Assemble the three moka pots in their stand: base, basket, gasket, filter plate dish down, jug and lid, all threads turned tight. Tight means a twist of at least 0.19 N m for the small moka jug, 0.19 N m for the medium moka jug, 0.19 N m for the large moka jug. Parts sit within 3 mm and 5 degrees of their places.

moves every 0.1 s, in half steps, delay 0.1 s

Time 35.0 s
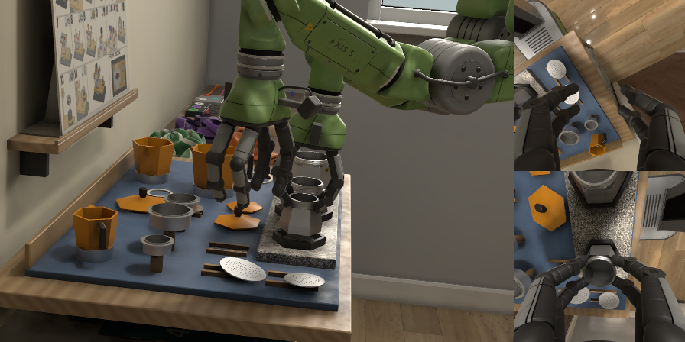C515 R529597576491600502599509487030t519477647i518524646m482525647r482476646e587555628 L505576514500600500440500420060t519538647i518462647m482462647r482538647e573538543

R500500502500496498500
R498502502
R500506502500498498500
R502510504
R502516504
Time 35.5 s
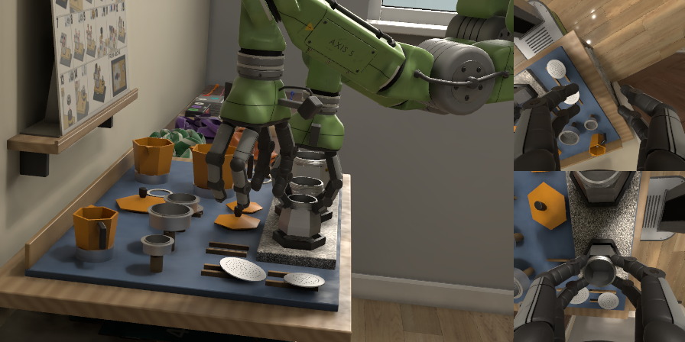C515 R528597576492600501599508489030t519477647i518524646m482525647r482476646e586555628 L505576514500600500440500420060t519538647i518462647m482462647r482538647e573538543

R502518502
R502516502
R502512502
R502506502
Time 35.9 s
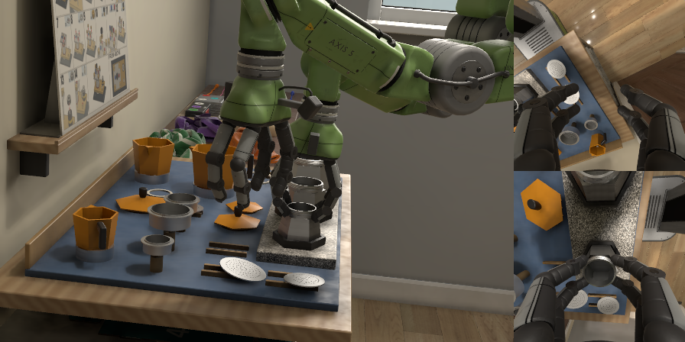C515 R528601576492600502599508489030t519477647i518524646m482525647r482476646e587556628 L505576514500600500440500420060t519538647i518462647m482462647r482538647e573538543

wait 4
R502500504
hold
hold
hold
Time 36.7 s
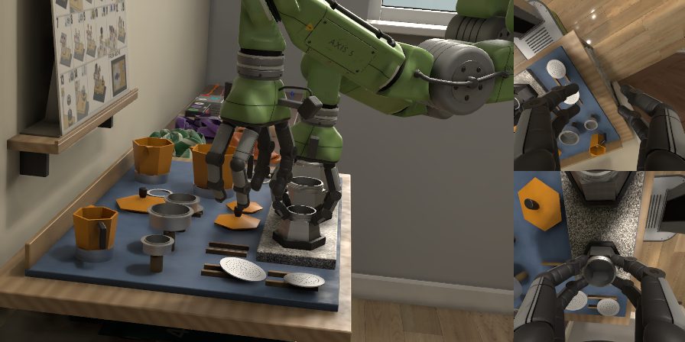C515 R528602576492600501599508489031t519477647i518524646m482525647r482476646e587557628 L505576514500600500440500420060t519538647i518462647m482462647r482538647e573538543

R502502502t500505498i500494498m500493498r500506498
Rt500501500i500499500m500499500r500501500
Rt500499500i500501500m500501500r500499500
R502500502t500498500i500501500m500502500r500499500
Rt500498500i500502500m500502500r500498500
Rt500497500i500503500m500503500r500497500
Rt500495500i500506500m500505500r500495500
Ri500504500m500503500r500496500
R502494504i500502500m500501500r500499500 L501498506t500503500i500497500m500498500r500503500
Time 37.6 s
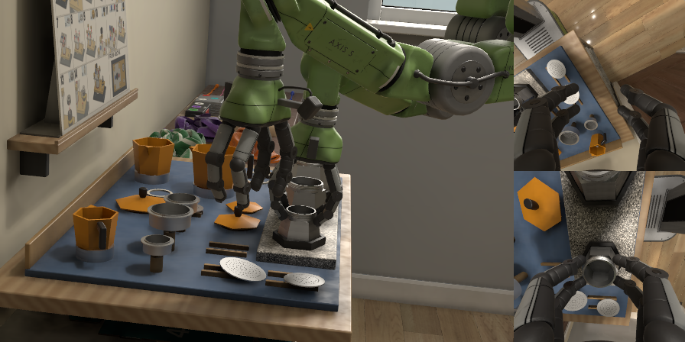C515 R528602576492600501599508489040t519472647i518528646m482529647r482471646e587557628 L505576514500600500440500420060t519538647i518462647m482462647r482538647e572538543

R503474508 L492504521500496500500t500506500i500494500m500494500r500507500
R502454520 L481510543500488500500i500494500
R493448557 L466520572500480500500
R483458597500500498500e505488522 L453526594500476500500e473518523
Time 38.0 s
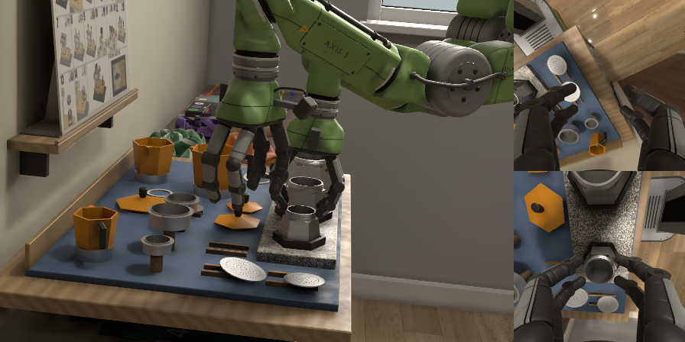C515 R528597578492600501599508489045t519470647i518531646m482530647r482470646e587555629 L503577518500600500443500418069t519543647i518457647m482457647r482543647e571539544

R476470622e512486551 L446530607500472500500e469512528
R473478632500500498500 L445532609500470500500e461518531
R474482634500500498500 L445532609500470502500e455524531
R475486632 L445534609500470502500e454524534
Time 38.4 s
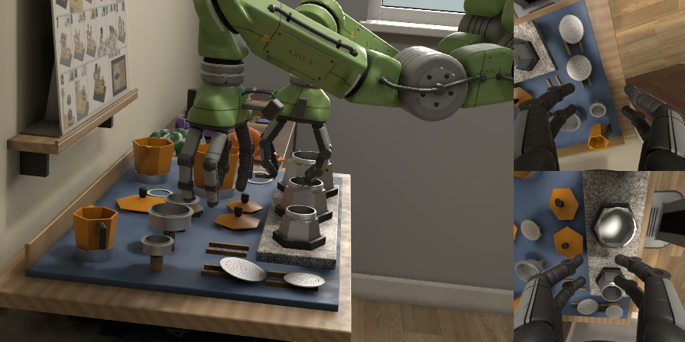C515 R524590600493600500599507489045t519470647i518531646m482530647r482470646e590553639 L492583539501600500460500408072t519544647i518456647m482456647r482544647e565543549

R473484632502500498500 L446530605500470502500
R474484634 L451530598500472502500
R474482634502500498500 L459528581500478502500
R476484634502500498500 L469528562502484502500
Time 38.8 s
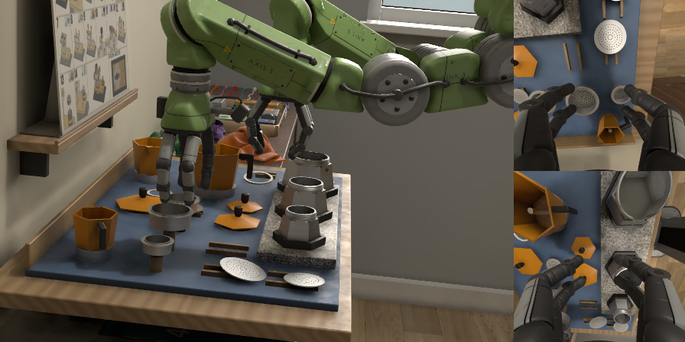C515 R518587627495600500599505489045t519470647i518531646m482530647r482470646e591550647 L481591560501600499480499402072t519544647i518456647m482456647r482544647e555546557

R482482635502500498500 L484526534502490502500
R492482634 L497524510
R504482634502500498500 L502516500
R516482633
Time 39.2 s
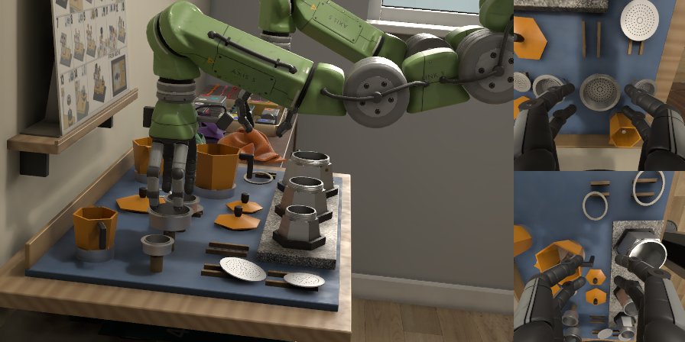C515 R514584655496600499599504489045t519470647i518531646m482530647r482470646e589546653 L476597569501600499488500401072t519544647i518456647m482456647r482544647e551549560

R526480632
R536482631502500498500e502486532 L502500500
R544484630e498490534
R547484627e496492537
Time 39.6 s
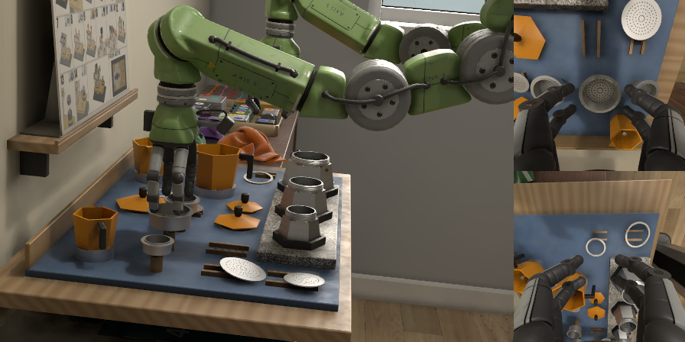C515 R518580682498600499599502489045t519470647i518531646m482530647r482470646e590542660 L476598569501600500488500401072t519544647i518456647m482456647r482544647e551549560

R551484623502500498500e494492537
R552484615
R548486597502500498500
R539488578
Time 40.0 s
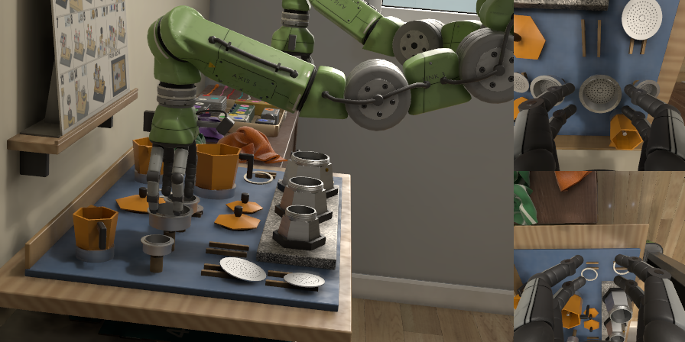C515 R528577708499600499599501489045t519470647i518531646m482530647r482470646e590540667 L476598569501600500488500401072t519544647i518456647m482456647r482544647e551549560

R529490555502500498500
R518492534
R510496517
hold
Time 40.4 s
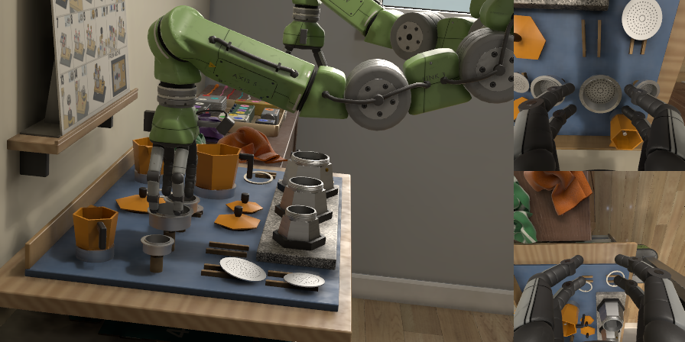C515 R534575720500600499599500489045t519470647i518531646m482530647r482470646e589537672 L476598569501600500488500401072t519544647i518456647m482456647r482544647e551549560

hold
hold
hold
hold
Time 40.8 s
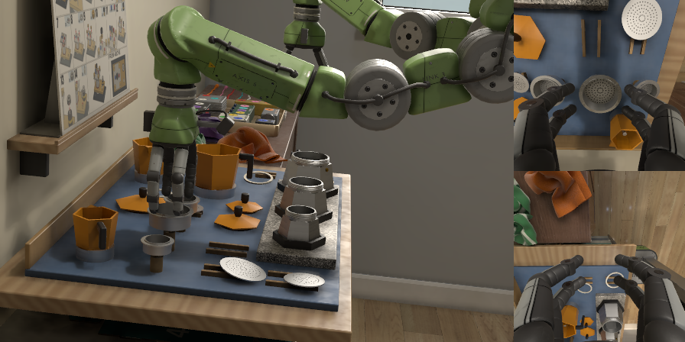C515 R535575721500600499599500489045t519470647i518531646m482530647r482470646e589537673 L476598569501600500488500401072t519544647i518456647m482456647r482544647e551549560

R502498496 L502498498
hold
R502498496
hold
hold
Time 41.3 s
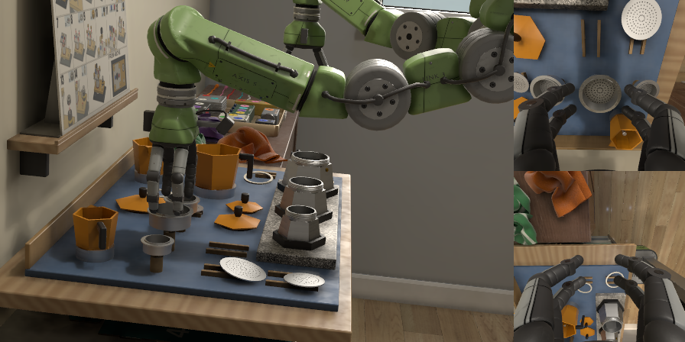C515 R535575721500600500599500489045t519470647i518531646m482530647r482470646e589537672 L476598569501600500488500401072t519544647i518456647m482456647r482544647e551549560

L502508498
L502518498
L502524498
L502522498
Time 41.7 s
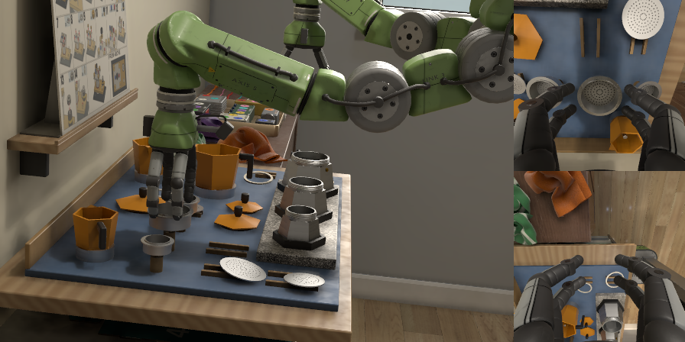C515 R535575721500600499599500489045t519470647i518531646m482530647r482470646e589537672 L476600569501600500488500401072t519544647i518456647m482456647r482544647e551550560

L502518496
L502512498
L502506498
hold
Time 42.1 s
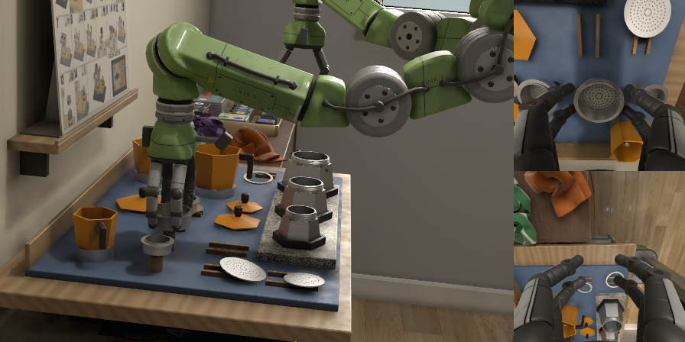C515 R535575721500600499599500489045t519470647i518531646m482530647r482470646e589537672 L476604568501600500488500401072t519544647i518456647m482456647r482544647e552552560

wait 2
Lt500495500i500505500m500505500r500495500
hold
Lt500495500i500505500m500505500r500495500
Lt500495500i500505500m500505500r500495500
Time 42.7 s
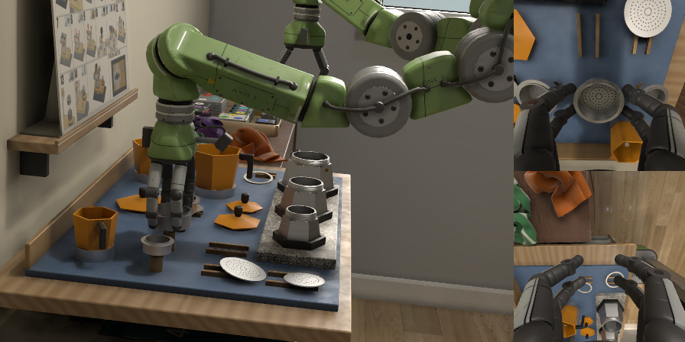C515 R535575721500600499599500489045t519470647i518531646m482530647r482470646e589537672 L476604568501600500488500401065t519540647i518459647m482459647r482541647e552552560

Lt500495500i500505500m500505500r500495500
Lt500495500i500505500m500505500r500495500
Lt500500499i500505500m500501500r500495500
Lt500499500i500501500r500499500
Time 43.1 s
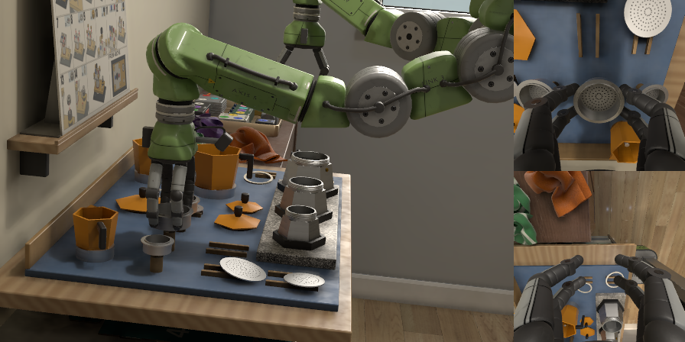C515 R535575721500600499599500489045t519470647i518531646m482530647r482470646e589537672 L476604568501600500488500401056t519536647i518464647m482463647r482536647e552552560

Lt500495499i500505499m500506499r500495499
hold
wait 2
L502474500
L502446500
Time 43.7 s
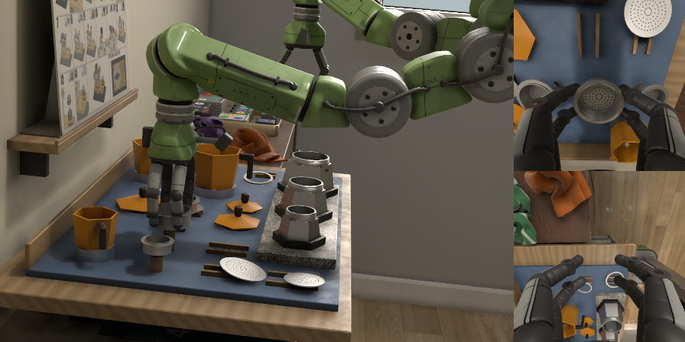C515 R535575721500600499599500489045t519470647i518531646m482530647r482470646e589537672 L476604568501600500488500401054t519534646i518465646m482464647r482535646e552552560

L504422504
L514416512
L533436536
L550466563
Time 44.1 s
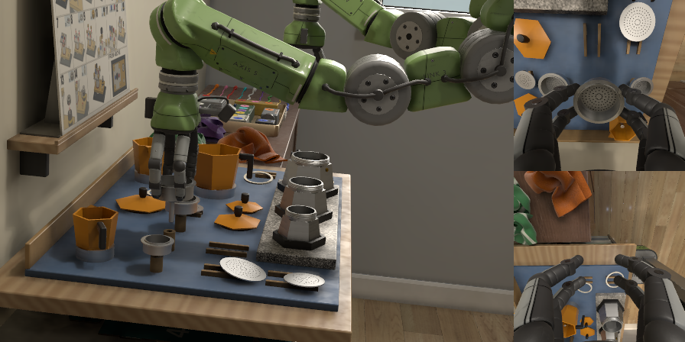C515 R535575721500600499599500489045t519470647i518531646m482530647r482470646e589537672 L477590570500600500488500401053t519534646i518465646m482464647r482535646e551546560

L561484575
L562486577
L562486577
L562486577
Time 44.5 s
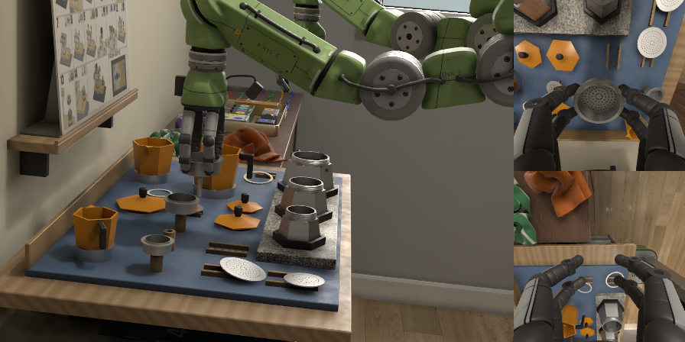C515 R535575721500600499599500489045t519470647i518531646m482530647r482470646e589537672 L488585584500600500488500401053t519534646i518465646m482464647r482535646e559546565

L562486577
L562486577
L562486577
L562486577
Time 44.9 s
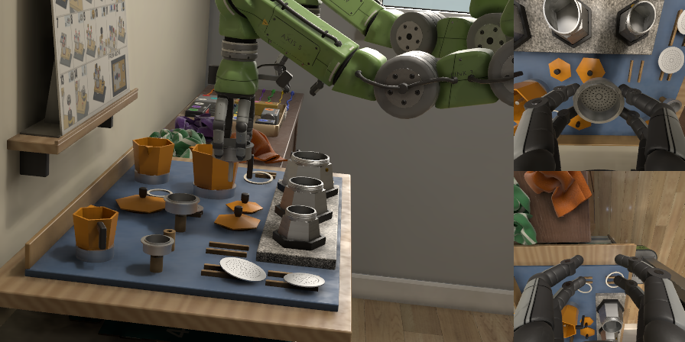C515 R535575721500600499599500489045t519470647i518531646m482530647r482470646e589537672 L500582600500600499488499401053t519534646i518465646m482464647r482535646e566546570

L562486577
L561486575
L561486575
L563486575
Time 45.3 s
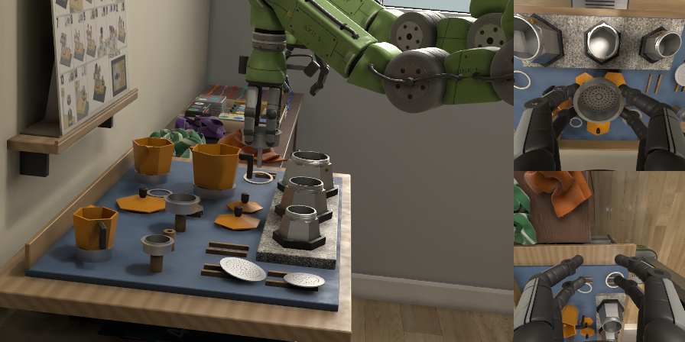C515 R535575721500600499599500489045t519470647i518531646m482530647r482470646e589537672 L513579617500600499488499401053t519534646i518465646m482464647r482535646e571544575

L561486575
L561486575
L561486575
L561488575
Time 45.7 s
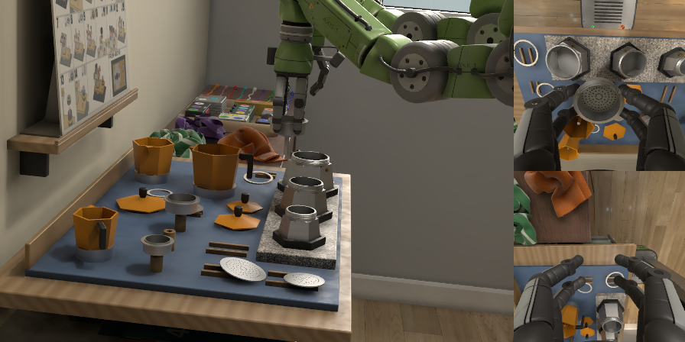C515 R535575721500600499599500489045t519470647i518531646m482530647r482470646e589537672 L525577633500600499488499401053t519534646i518465646m482464647r482535646e575542581

L556506568
L547528557
L528554531
L509566509
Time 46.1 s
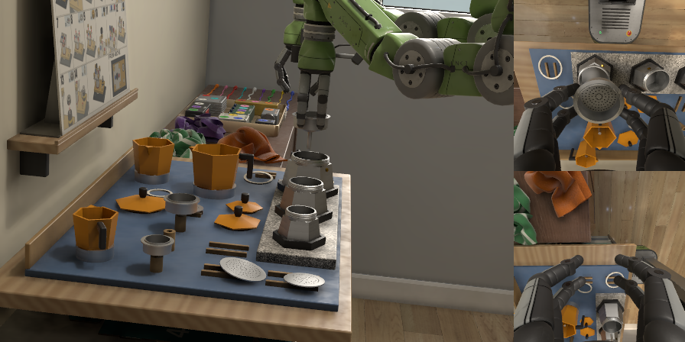C515 R535575721500600499599500489045t519470647i518531646m482530647r482470646e589537672 L537578648500600499488499401053t519534646i518465646m482464647r482535646e577543588

L502556498
L502536496
L502516496
L502506498
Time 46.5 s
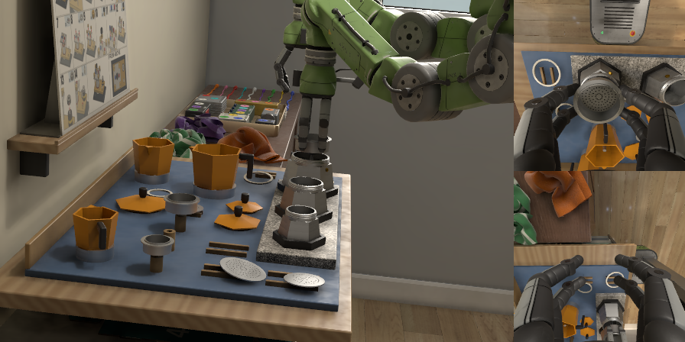C515 R534575721500600499599500489045t519470647i518531646m482530647r482470646e589537672 L538590649501600499488500401053t519534646i518465646m482464647r482535646e578552588

Le509456487
Le509456487
Le509456487
Le509456487
Le509456487
Le509456487
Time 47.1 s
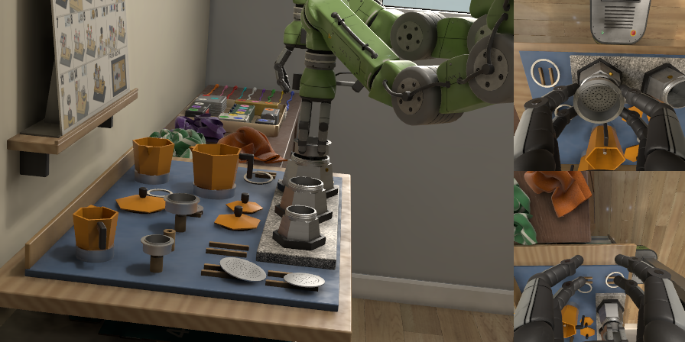C515 R535575721500600499599500489045t519470647i518531646m482530647r482470646e589537672 L538591649501600500488500401053t519534646i518465646m482464647r482535646e578553588

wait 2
L501502494511500509500
L501502492520500516500e526536461
L503504492518500512500e522526467
L504502496
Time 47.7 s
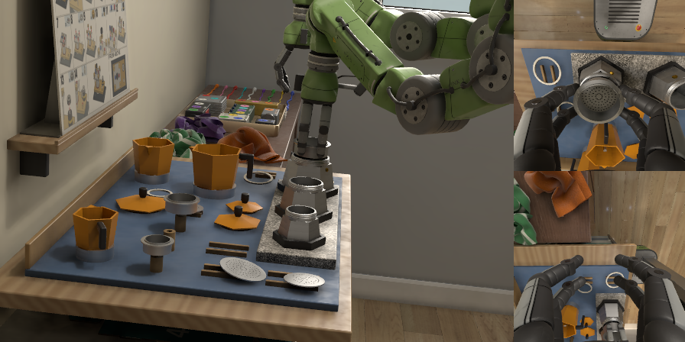C515 R535575721500600499599500489045t519470647i518531646m482530647r482470646e589537672 L537591649495600507488506401053t519534646i518465646m482464647r482535646e580557584

L502504498
L500504500
L502504498
hold
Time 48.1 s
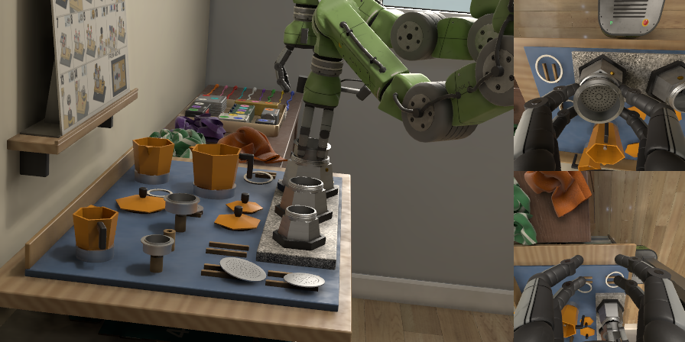C515 R535575721500600499599500489045t519470647i518531646m482530647r482470646e589537672 L537592649493599510488509401053t519534646i518465646m482464647r482535646e581558583

L504502496496500498500
R504496496 L502504498491500495500
L500504500487500493500
L498506500487500493500
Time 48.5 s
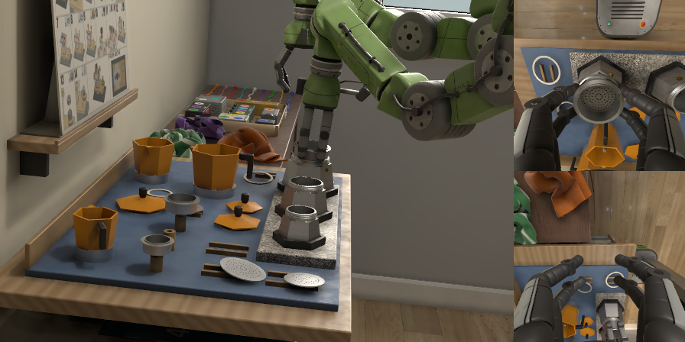C515 R535575721500600499599500489045t519470647i518531646m482530647r482470646e589537672 L538593648495600507488506401053t519534646i518465646m482464647r482535646e581557584

L500504502493500495500
L500500500
hold
hold
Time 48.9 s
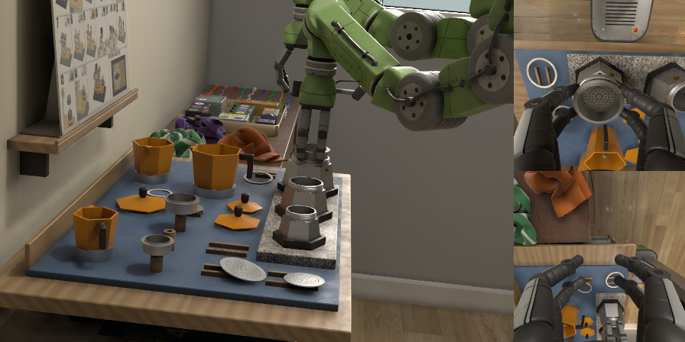C515 R535575721500600499599500489045t519470647i518531646m482530647r482470646e589537672 L537594649499600501488501401053t519534646i518465646m482464647r482535646e579555587

hold
hold
L502502498t500498500i500504500m500505500r500497500
L502504498t500499500i500501500m500502500r500499500
L502506498t500501500i500499500m500499500r500501500
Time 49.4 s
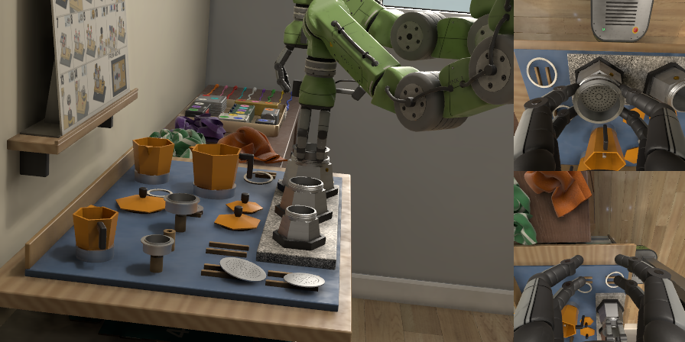C515 R535575721500600499599500489045t519470647i518531646m482530647r482470646e589537672 L537594649499600501488501401053t519535646i518465646m482464647r482535646e579555587

L502508498t500501500i500499500m500498500r500501500
L502510498t500501500i500498500m500498500r500502500
L502512498r500501500
L502512498
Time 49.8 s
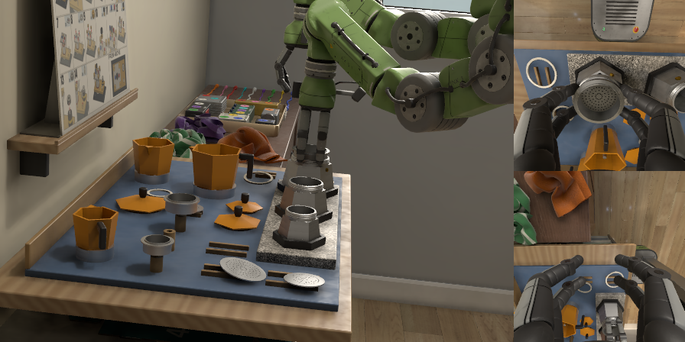C515 R535575721500600499599500489045t519470647i518531646m482530647r482470646e589537672 L537595649498600501488501401058t519537646i518463646m482462647r482536646e579555587

hold
L502504498i500502500
Lt499497500i500504500m500505500r500495500
Lt499496500i500506500m500506500r500494500
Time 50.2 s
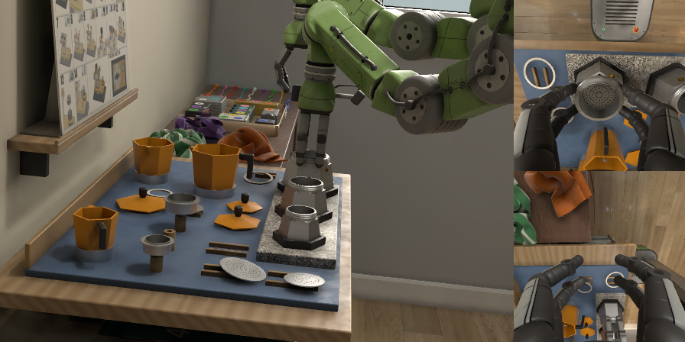C515 R535575721500600499599500489045t519470647i518531646m482530647r482470646e589537672 L537596649499600501488501401061t519538647i518461646m482460647r482538646e579556586

hold
Lt500497500i500504500m500504500r500496500
Lt500499500i500501500m500501500r500499500
L502502498t500501500i500499500m500499500r500501500
Lt500502500i500498500m500498500r500502500
L502500498t500502500i500498500m500498500r500502500
L502498498t500503500i500497500m500497500r500503500
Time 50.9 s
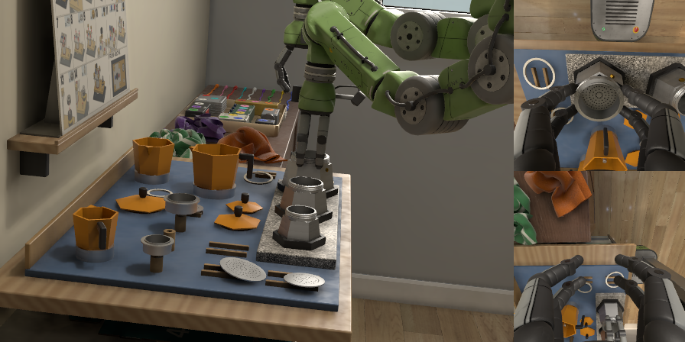C515 R535575721500600499599500489045t519470647i518531646m482530647r482470646e589537672 L537597649499600501488501401063t518539647i518460647m482459647r482539647e579556586

Lt500506500i500495500m500495500r500505500
Lt500505500i500496500m500497500
Lt500503500i500498500
Li500499500r500502500
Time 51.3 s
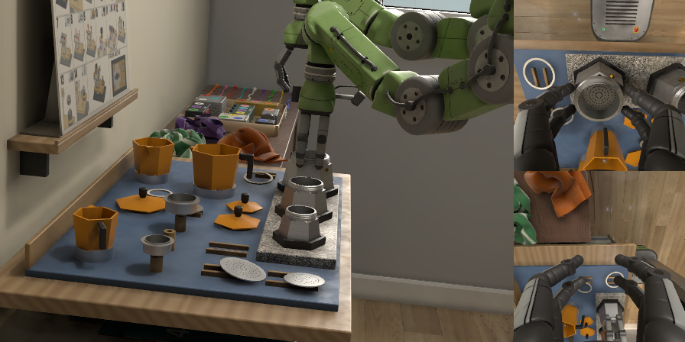C515 R535575721500600499599500489045t519470647i518531646m482530647r482470646e589537672 L537597649499600501488501401074t518545647i518455647m482455647r482544647e579556586

Lt500504501i500495501m500495501r500505501
Lt500514502i500486502m500486502r500514502
Lt500520501i500477501m500477500r500523501
Lt500522499i500477499m500477499r500524499
Li500484498m500484498
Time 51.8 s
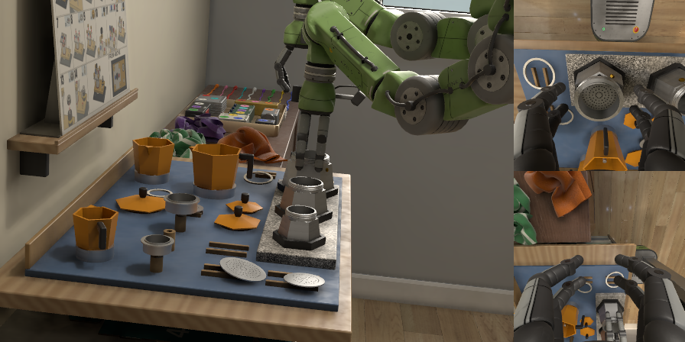C515 R535575721500600499599500489045t519470647i518531646m482530647r482470646e589537672 L537597649499600501488501401109t518562649i518437649m482438649r482563649e579556586

Lt500509498
Lt500503499
hold
L502494496t500494500i500503500m500503500r500498500
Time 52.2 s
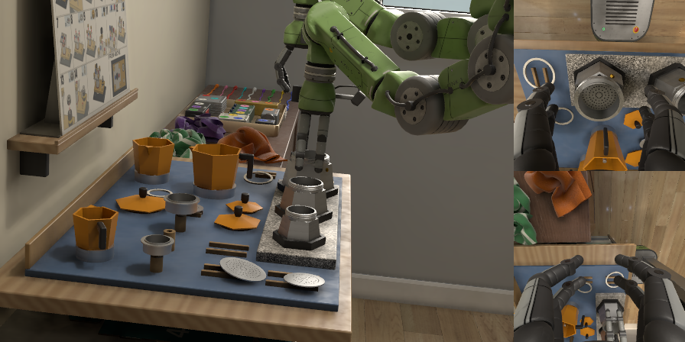C515 R535575721500600499599500489045t519470647i518531646m482530647r482470646e589537672 L537597649499600501488501401126t518574646i518426647m482426647r482574647e579556586

L499476494t500486500i500509500m500508500r500492500
L494460485i500511500m500511500r500489500
L475462457t500491499i500511499m500510499r500490499
L457476427t500495500i500510499m500510499r500490499
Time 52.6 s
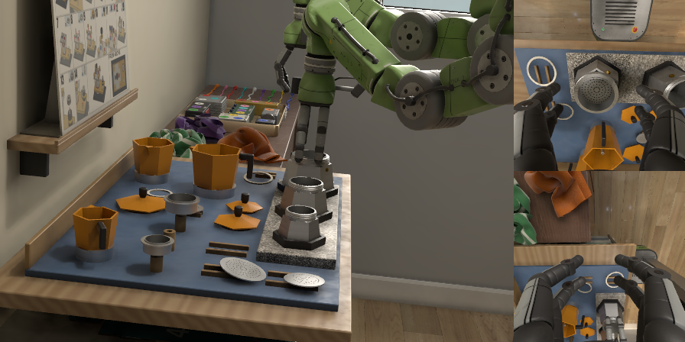C515 R535575721500600499599500489045t519470647i518531646m482530647r482470646e589537672 L536591647498600502488501401109t518561647i518436647m482436647r482564647e579554586

L447492410t500496500i500511499m500511499r500490499
L445504406498500500500t500496500i500512500m500512500r500488500
L443510406t500495500i500513498m500513499r500488500
L443510408t500493500i500513493m500513494r500487495
